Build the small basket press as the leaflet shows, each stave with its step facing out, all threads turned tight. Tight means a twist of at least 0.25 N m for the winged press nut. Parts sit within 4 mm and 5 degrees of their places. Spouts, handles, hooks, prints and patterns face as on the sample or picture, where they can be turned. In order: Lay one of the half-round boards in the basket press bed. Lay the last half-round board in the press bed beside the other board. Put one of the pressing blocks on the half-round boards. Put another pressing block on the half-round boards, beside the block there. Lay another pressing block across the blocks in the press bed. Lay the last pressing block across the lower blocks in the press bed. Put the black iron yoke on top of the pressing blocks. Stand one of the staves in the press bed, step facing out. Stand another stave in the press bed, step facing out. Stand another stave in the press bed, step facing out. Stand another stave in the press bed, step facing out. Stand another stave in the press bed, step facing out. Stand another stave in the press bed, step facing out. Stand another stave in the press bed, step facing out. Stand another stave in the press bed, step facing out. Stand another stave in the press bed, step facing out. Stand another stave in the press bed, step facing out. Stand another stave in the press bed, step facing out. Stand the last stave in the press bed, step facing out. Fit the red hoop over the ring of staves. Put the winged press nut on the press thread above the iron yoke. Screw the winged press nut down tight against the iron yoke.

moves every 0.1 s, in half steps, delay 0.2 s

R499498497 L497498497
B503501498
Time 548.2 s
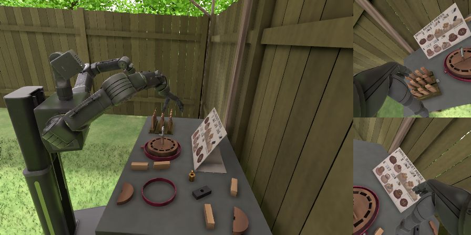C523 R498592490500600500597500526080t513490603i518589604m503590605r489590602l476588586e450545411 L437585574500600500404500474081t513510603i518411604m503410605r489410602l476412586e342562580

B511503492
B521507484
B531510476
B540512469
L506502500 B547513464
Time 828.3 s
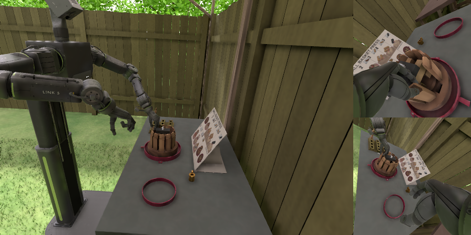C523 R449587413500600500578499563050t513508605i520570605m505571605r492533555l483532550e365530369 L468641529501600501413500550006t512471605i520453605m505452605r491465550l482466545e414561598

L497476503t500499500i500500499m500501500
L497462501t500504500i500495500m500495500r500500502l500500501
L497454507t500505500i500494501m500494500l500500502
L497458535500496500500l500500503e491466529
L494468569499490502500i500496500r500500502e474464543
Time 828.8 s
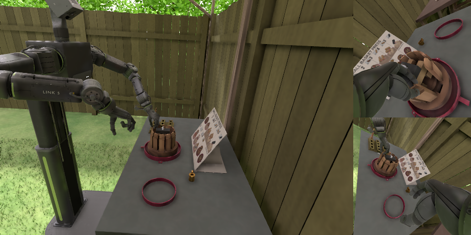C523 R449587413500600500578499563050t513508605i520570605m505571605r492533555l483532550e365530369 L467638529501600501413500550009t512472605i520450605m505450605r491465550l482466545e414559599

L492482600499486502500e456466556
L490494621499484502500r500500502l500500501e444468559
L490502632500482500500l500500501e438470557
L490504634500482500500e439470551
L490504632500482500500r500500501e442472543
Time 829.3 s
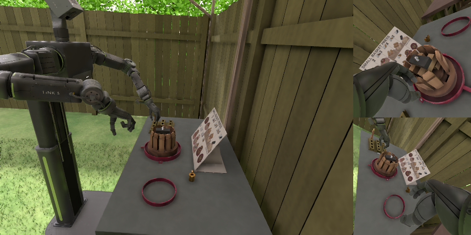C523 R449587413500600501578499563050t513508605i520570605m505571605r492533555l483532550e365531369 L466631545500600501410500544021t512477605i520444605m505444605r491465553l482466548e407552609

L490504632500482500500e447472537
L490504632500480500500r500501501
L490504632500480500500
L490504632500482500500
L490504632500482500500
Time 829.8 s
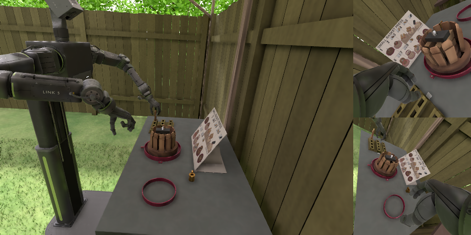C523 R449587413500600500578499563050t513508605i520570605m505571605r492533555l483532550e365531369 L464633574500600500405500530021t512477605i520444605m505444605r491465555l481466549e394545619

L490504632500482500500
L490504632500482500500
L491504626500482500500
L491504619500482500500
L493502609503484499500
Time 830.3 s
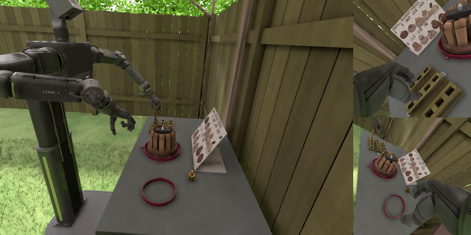C523 R449587413500600500578499563050t513508605i520570605m505571605r492533555l483532550e365531369 L462634603499600499401500517021t512477605i520444605m505444605r491466555l481466549e386541623

L494500601503486499500
L496500580501488498500
L495500556
L496500533500496500500
hold
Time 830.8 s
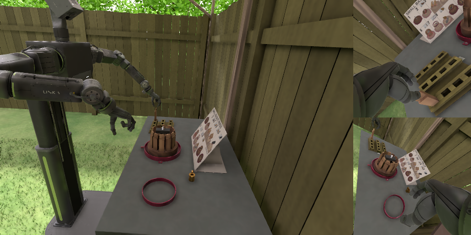C523 R449587413500600500578499563050t513508605i520570605m505571605r492533555l483532550e365531369 L461635627500600500400500505021t512477605i520444605m505444605r491466555l481466549e384540624

hold
hold
hold
hold
hold
L499498497
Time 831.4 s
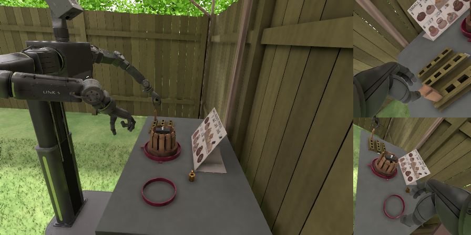C523 R449587413500600500578499563050t513508605i520570605m505571605r492533555l483532550e365531369 L461635631500600500400500503021t512477605i520444605m505444605r491466555l481466549e383542624

hold
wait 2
L499512497t500497500i500503500m500503500l501501501
L499526497501500498500t501495499i500501500m500502499
L498538499t500498500i500501500m500502500
L496542499t500497499i500501500m500501500
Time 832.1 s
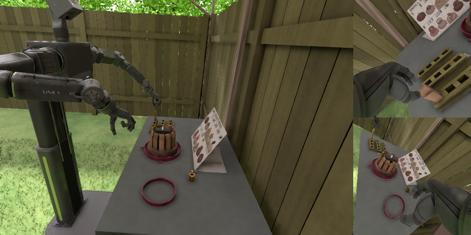C523 R449587413500600500578499563050t513508605i520570605m505571605r492533555l483532550e365531369 L461635631500600500400500503020t512477605i520444605m505444605r491466555l482466549e384542624

L496538500t500495499i500503500m500502500r500500498l500500499
L496532499t500496500i500504500m500504500r500500501l500500501
L497518501i500505500m500505500r500500501
Lt500498501i500505500l500500501
Lt500497500i500505500m500505500
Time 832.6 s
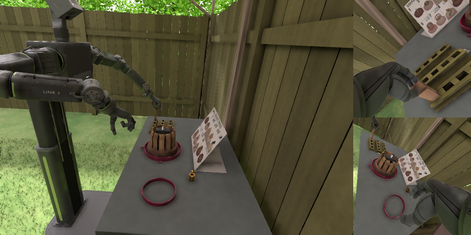C523 R449587413500600500578500563050t513508605i520570605m505571605r492533555l483532550e365531369 L461644631500600500400500503010t513471604i520447605m505448605r492466554l482467549e385549622

Lt500496500i500505500m500505500
Lt500499500i500501500m500501500
Lt501494498i499502499m500501499r500500499l500500499
L498500499t501492497m500501498r500500497l501500498
L498498499t501491497i499504498m500504498
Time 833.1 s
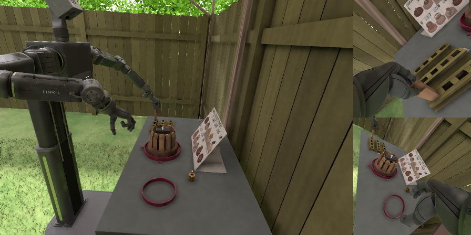C523 R449587413500600500578499563050t513508605i520570605m505571605r492533555l483532550e365531369 L461645631500600500400500503005t513471605i520453606m505453606r492466556l482467550e385550621

L498484499l501500498
L499466497r500500498l500500498
L499448493t500493498r500500498l500500498
L496440483e497442514
L495454470e505444509
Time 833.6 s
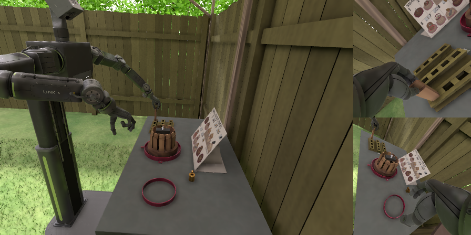C523 R449587413500600500578500563050t513508605i520570605m505571605r492533555l483532550e365531369 L461643631500600500400500503004t513469604i520452605m505452605r492466553l482467548e385547622

L493472458i499504499r500499498l500499499e511454504
L493488448e501480503
L493492443e488498504
L492494434
L490492412500498500500
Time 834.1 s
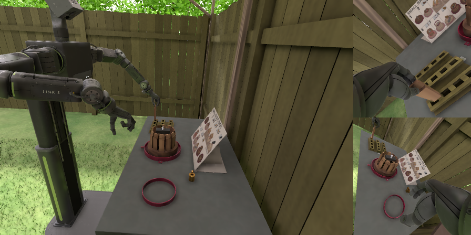C523 R449587413500600500578499563050t513508605i520570605m505571605r492533555l483532550e365530369 L460634624500600500400500503004t513469605i520452605m505452605r492466550l482466546e385537624

L491490389
L490490373
L492490370
L490492369
L488492368
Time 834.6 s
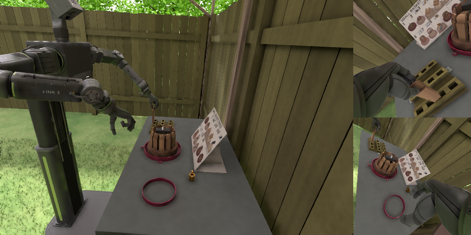C523 R449587413500600500578499563050t513508605i520570605m505571605r492533555l483532550e365531369 L459633604500600500400500503004t513469605i520452605m505453605r492465550l482466546e382540624

L487492370e545524479
L487492370e553526474
L487492370
L487494370
L487492370
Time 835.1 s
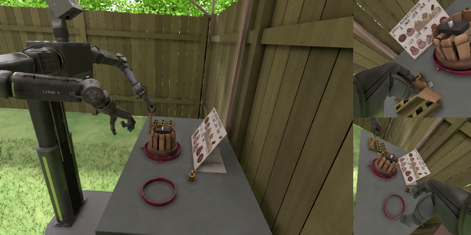C523 R449587413500600500578500563050t513508605i520570605m505571605r492533555l483532550e365530369 L457631574500600500400500503004t513469605i520452605m505453605r492465550l482466546e390545621

L487492370e570542444
L487492370
L489492371e575540425
L491494371e575538416
L503498385e568532415
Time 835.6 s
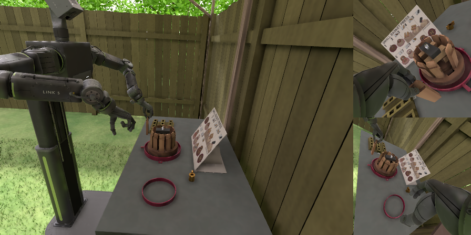C523 R449587413500600500578500563050t513508605i520570605m505571605r492533555l483532550e365531369 L455630545500600500400500503004t513469605i520452605m505453605r492465550l482466546e404555610

L528504419e552522430
L546508454e535510449
L545506484
L532504496
L516502502
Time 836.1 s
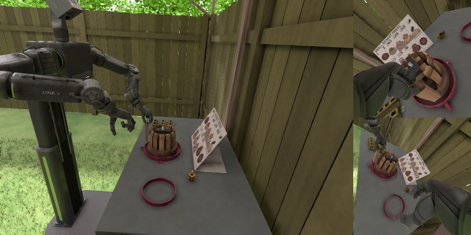C523 R449587413500600501578499563050t513508605i520570605m505571605r492533555l483532550e365531369 L458630523500600500400500503004t513469605i520452605m505452605r492465550l482466546e418561594

hold
hold
hold
hold
hold
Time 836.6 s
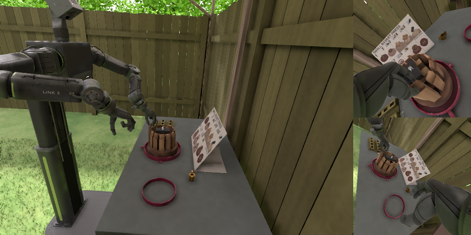C523 R449587413500600500578499563050t513508605i520570605m505571605r492533555l483532550e365530369 L463631522500600500400500503004t513469605i520452605m505452605r492465550l482466546e419561592

L497498503
L496498505
hold
hold
hold
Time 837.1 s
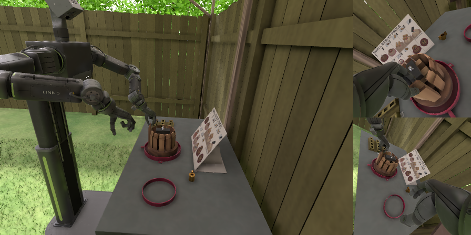C523 R449587413500600500578499563050t513508605i520570605m505571605r492533555l483532550e365530369 L463631522500600500400500503004t513469605i520452605m505452605r492465550l482466546e419561592

L502502501
L506504500
L508506501498502499500
L508506501
L508504501
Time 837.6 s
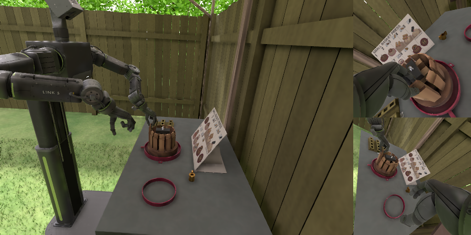C523 R449587413500600500578499563050t513508605i520570605m505571605r492533555l483532550e365530369 L464632522500600500400500503004t513469605i520452605m505452605r492465550l482466546e419561592

L508504501
L504506501
L502510501
L499512502
L497512501
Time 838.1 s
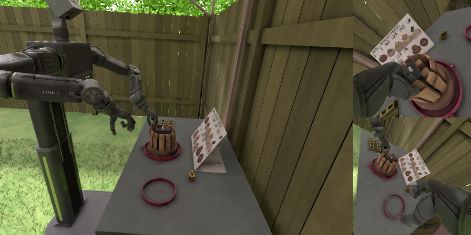C523 R449587413500600500578499563050t513508605i520570605m505571605r492533555l483532550e365530369 L465633522500600499400500504004t513469605i520452605m505452605r492465550l482466546e419562591

hold
hold
hold
hold
L499508502498502499500
L499518502
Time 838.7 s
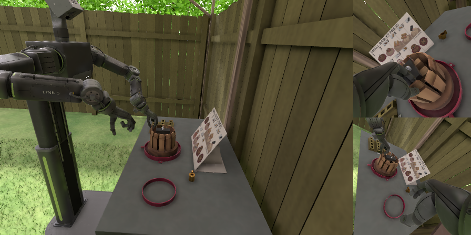C523 R449587413500600500578499563050t513508605i520570605m505571605r492533555l483532550e365530369 L466635522500600499400500504004t513469605i520452605m505452605r492465550l482466546e419563591

L499524504
L497524503
L497520501
L497514501
L499508502
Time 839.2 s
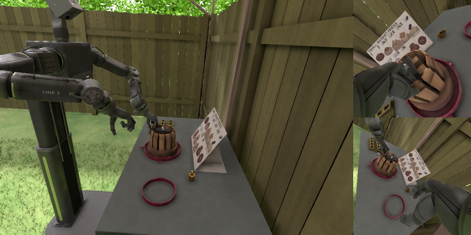C523 R449587413500600500578499563050t513508605i520570605m505571605r492533555l483532550e365530369 L465639522500600498400500505004t513469605i520452605m505453605r492465550l482466546e418565590

hold
hold
Lt501492498i500503499l500500499
hold
hold
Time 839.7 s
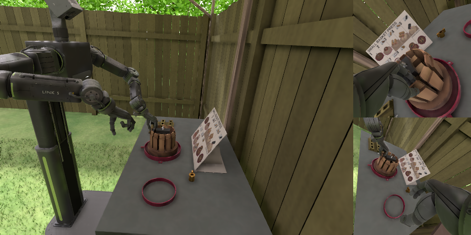C523 R449587413500600501578499563050t513508605i520570605m505571605r492533555l483532550e365530369 L465641522501600499400501505004t512470605i520453605m505454605r492465550l482466546e418566589

Lt501494498i500502499m500502499
L497500503t500498500i500501500m500501500
Lt500501500i500499500m500499500
L497498503t500501500i500498500m500499500
L497490503t500502500i500498500m500498500e506490502
L497478503t500502500i500497500m500497500
L497464501t500504500i500496500m500495500
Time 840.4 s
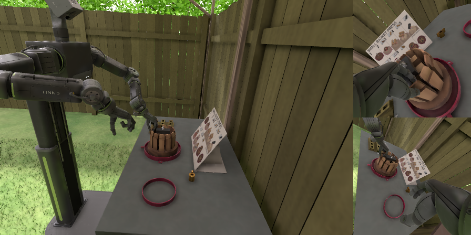C523 R449587413500600501578499563050t513508605i520570605m505571605r492533555l483532550e365530369 L465641522501600499400501505007t513472605i520452605m505453605r492465550l482466545e418566590

L497454501t500503499r500500502l500500501
L497440501t500501499r500501503l500501503
L499432502r500502503
L499440502m500499500r500501503l500500503e508468512
L497458501l501500501
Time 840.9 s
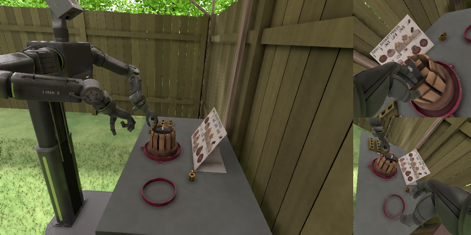C523 R449587413500600501578499563050t513508605i520570605m505571605r492533555l483532550e365531369 L465631522501600498400501504015t513475604i520447605m505448605r492466552l482467546e419562592

L497476501l501500501
Lr500500501l500500501
Lr500500501
Ll500500501
Lr500499501
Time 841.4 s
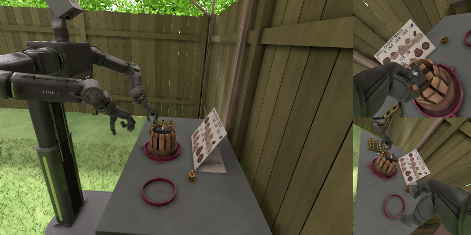C523 R449587413500600501578499563050t513508605i520570605m505571605r492533555l483532550e365531369 L465624522500600499400500504015t513475604i520447605m505447605r492467554l482467549e420557594

hold
hold
Ll500500501 B501500499
B506498491
B515494475
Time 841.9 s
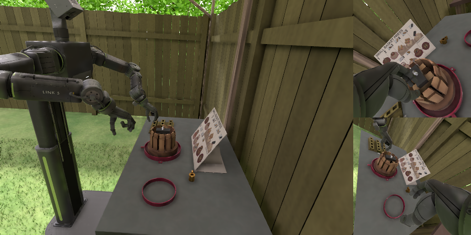C523 R449587413500600500578499563050t513508605i520570605m505571605r492533555l483532550e365531369 L465624522500600499400500504015t513475604i520447605m505447605r492466555l482467550e420557594

B526489459
B535485446
B540483437
B541482434
B540482436
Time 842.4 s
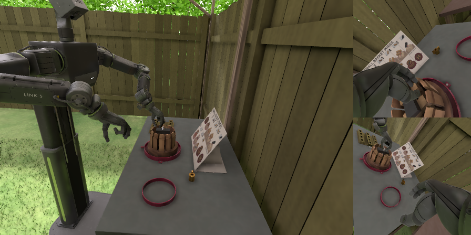C523 R448587394501600500586499551050t513508605i520570605m505571605r492533555l483532550e360531362 L479624500500600498402501518015t513475604i520447605m505447605r492466555l482467550e440557580

B535484444
B527488456
B518493471
B508497488
hold
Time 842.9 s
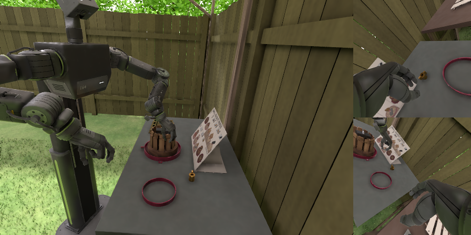C523 R443588363500600501595499532050t513508605i520570605m505571605r492533555l483532550e348531352 L495624461500600499408500538015t513475604i520447605m505447605r492466555l482467550e475557546

hold
hold
hold
hold
hold
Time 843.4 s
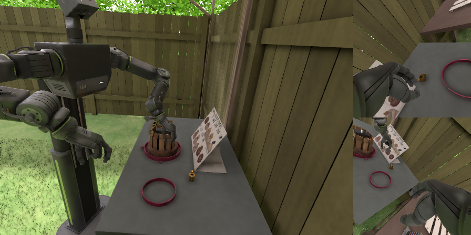C523 R442587363501600500595499531050t513508605i520570605m505571605r492533555l483532550e347531351 L495624460500600498408501539015t513475604i520447605m505447605r492466555l482467550e477557543

hold
hold
R502510512500504500500t500497500i500503500m500503500 L497512501497500501500t500503500i500497500m500497500
R510526517502508501500t500495500i500505500m500505500 L500528496495498502500t500509500i500491500m500491500
R524550527506514502500 L502552490492496503500t500514500i500486500m500486500
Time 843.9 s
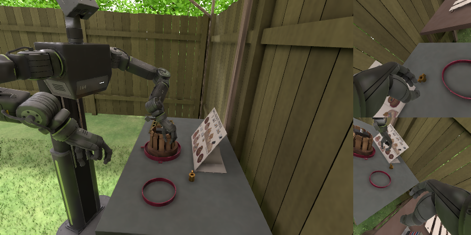C523 R442587363501600500595499531050t513508605i520570605m505571605r492533555l483532550e347531351 L495624460500600498408501539015t513475604i520447605m505447605r492466555l482467550e478557542

R532570534507520503500 L502574484488494504500t500517500i500483500m500483500
R540588544508526501500 L502594479484492507500t500515500i500485500m500485500e480552475
R542600551508530501500 L502606479482492508500e476558469
R544604556509532499500 L501614477480490507500e469562464
R545606559511532500500 L501614477481490505500e464566460
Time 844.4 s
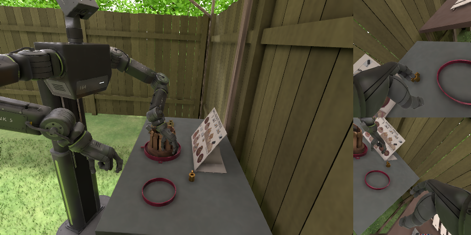C523 R449602369499600505598500518059t512503605i520575605m505575605r492533555l483532550e356532349 L496639456496599490406500535054t512493604i520427605m505427605r492466555l482467550e475565539

R546606557512532498500 L500602478483492504500t500501500e464560460
R546608557512532498500 L500584483485494505500e467550465
R547608555510534497500 L498560488488496502500e474536473
R546608557510534497500 L499540493491496501500
R546606557510534497500 L499520497
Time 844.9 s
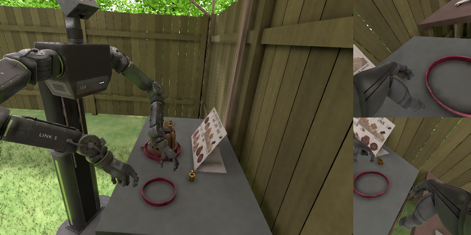C523 R459626381500599513600500493059t512503605i520575605m505575605r492533555l483532550e375543349 L496662450492597478405499530060t512497604i520425605m505424605r492466555l482467550e468578531

R547606555509532495500
R545608555509534495500
R544606552509534495500
R539596548508530497500e542588573
R533582541506526496500e537570569
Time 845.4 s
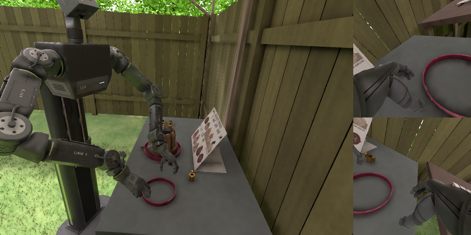C523 R470650394506598520595500469059t512503605i520575605m505575605r492533555l483532550e388565359 L496666449493597475404500529060t512497604i520425605m505424605r492466555l482467550e466581529

R524560531503518497500e528550554
R516538519501512498500
R507518509501508498500
hold
hold
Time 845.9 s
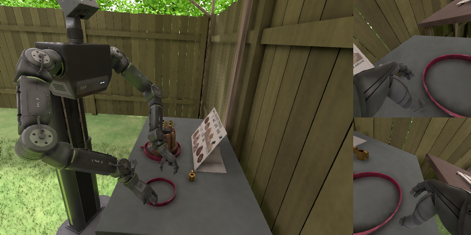C523 R476665401511597523589500455059t512503605i520575605m505575605r492533555l483532550e395580372 L496665449493597475404500529060t512497604i520425605m505424605r492466555l482467550e466581529

R498500499
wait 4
L498498499
hold
hold
hold
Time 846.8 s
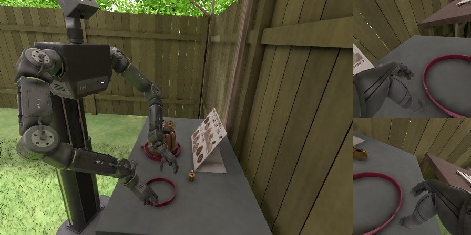C523 R477665401512597523589500454059t512503605i520575605m505575605r492533555l483532550e395581373 L496665449493597475404500529060t512497604i520425605m505424605r492466555l482467550e466581529

R499510504 L498510499
R500524504 L497524497
R501538509 L496538494
R503544510 L493544491
R502542512 L493542491
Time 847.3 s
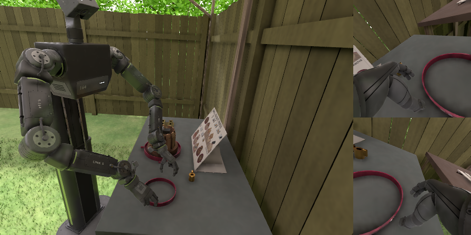C523 R477668401512597523589500454059t512503605i520575605m505575605r492533555l483532550e395582374 L496668449493597475404500529060t512497604i520425605m505424605r492466555l482467550e465582528

R504534512 L492534488
R505520515 L493522486
R505508515 L493510486
R505500515 L493502486
R503498514 L492498488
